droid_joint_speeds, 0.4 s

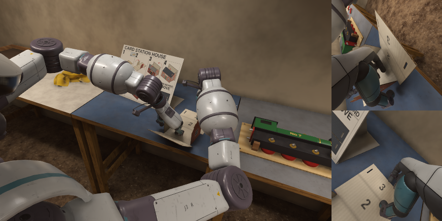R joints 99 28 -44 80 50 -90 16, 910 -165 31, -19 -7 -98, 94 29 -20, 40, tips 22 17 145, 22 101 147, 8 54 93. L joints 134 25 -102 106 71 -56 -7, 738 -88 24, 42 28 -86, -9 96 27, 39, tips 22 -17 145, 22 -97 146, 8 -54 93. Torso joints 279. Base. Camera 103 -441 615, 71 42 -56, 52 -85 2

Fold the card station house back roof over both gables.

[0.11, 0.04, 0.01, 0.13, 0.09, -0.16, 0.08, 0.67, 0.000, 0.000, 0.000, 0.002, -0.005, -0.001, 0.000, 0.000, 0.000, 0.00, 0.00, 0.00, 0.00, 0.00, 0.00, 0.00, 0.65, 0.000, 0.000, 0.000, -0.001, -0.006, 0.003, 0.000, 0.000, 0.000, -0.001, 0.000, 0.000, 0.000]
